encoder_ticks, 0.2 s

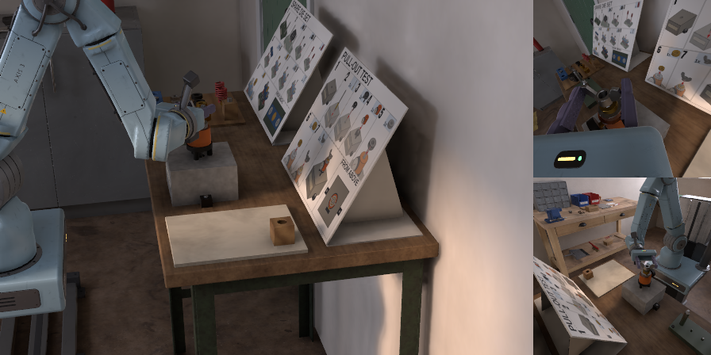R joints 22 21 13 139 92 89 -10, 506 89 190, 64 77 -2, 77 -64 0, 55. Torso joints 457. Camera 308 -1646 801, 16 90 -40, 98 -19 -2
2295,2289,2200,3629,3089,3059,1930,55,457

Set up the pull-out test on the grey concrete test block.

2295,2289,2201,3630,3089,3060,1929,71,457
